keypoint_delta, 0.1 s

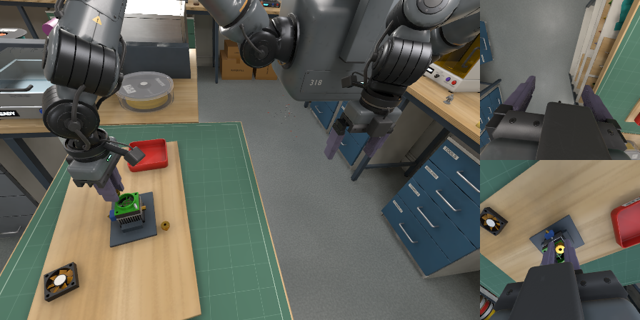R -253 423 310, 0 100 0, 1 0 100, 19. L 286 339 396, 0 100 0, -99 0 -15, 94. Base. Camera 520, 5 70 71, 100 -7 0

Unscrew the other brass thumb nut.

R500500499500500484500500514 L500500500 B500500500
